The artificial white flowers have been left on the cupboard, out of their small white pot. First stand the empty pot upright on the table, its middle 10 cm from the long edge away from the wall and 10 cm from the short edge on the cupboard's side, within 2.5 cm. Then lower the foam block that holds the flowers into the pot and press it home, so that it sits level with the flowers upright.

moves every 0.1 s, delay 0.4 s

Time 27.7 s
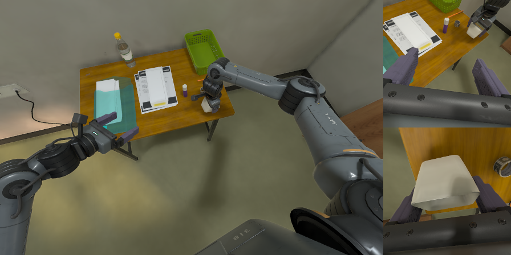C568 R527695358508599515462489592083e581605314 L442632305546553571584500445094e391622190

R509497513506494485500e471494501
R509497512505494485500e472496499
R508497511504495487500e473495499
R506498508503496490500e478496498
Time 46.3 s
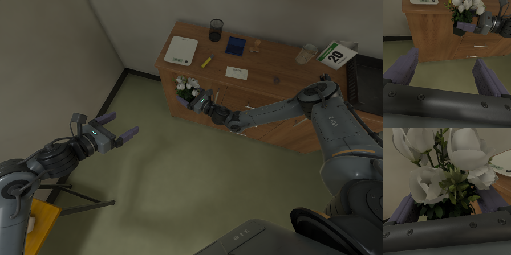C568 R491664360425511566566500575086e591605311 L442632305546553571584500445094e389622186

B503568580
B503567579
B503565577
B503563575
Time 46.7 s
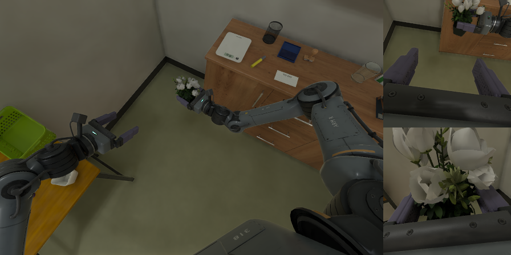C568 R491664360425511566566500575086e596605310 L442632305546553571584500445094e391622190

B502559570
B503555565
B503550559
B503545553
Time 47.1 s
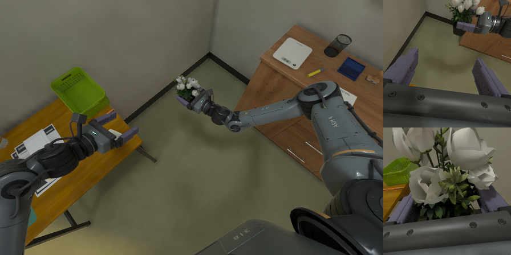C568 R491664360425511566566500575086e596605310 L442632305546553571584500445094e391622190

B503538545
B503531537
B502524528
B501516520
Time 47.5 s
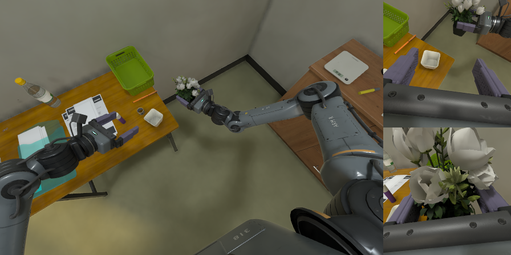C568 R491664360425511566566500575086e596605310 L442632305546553571584500445094e391622190

B501508510
hold
hold
hold
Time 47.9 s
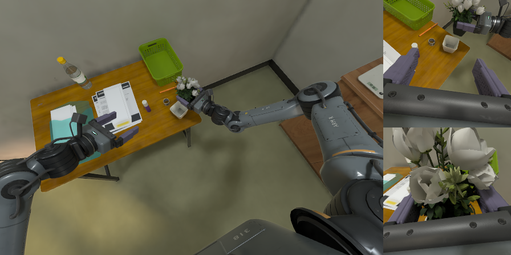C568 R491664360425511566566500575086e597605310 L442632305546553571584500445094e391622190

hold
hold
hold
hold
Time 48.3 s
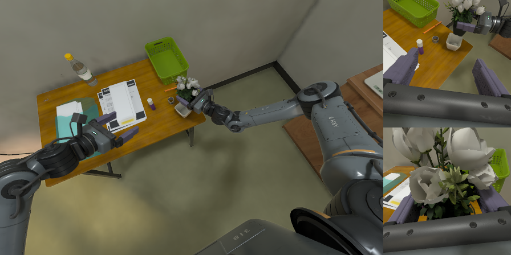C568 R491664360425511566566500575086e596605310 L442632305546553571584500445094e391622190

R496508498500499500500
R491517495500498500500
R488523493500498500500
R489526494500498500500
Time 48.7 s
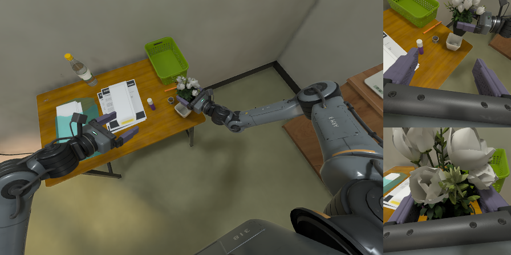C568 R491664360425511566566500575086e596605310 L442632305546553571584500445094e391622190

R494529497
R498530499
R499526499
R499519499
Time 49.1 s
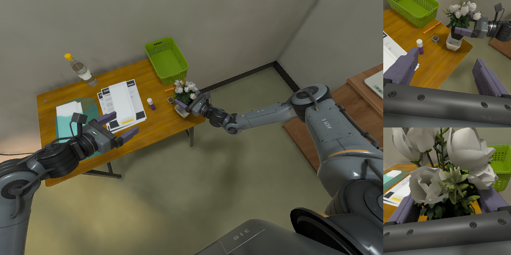C568 R488671358424511564564500577086e592610309 L442632305546553571584500445094e391622190

R500513501
R501510501
R501509500
R501512499
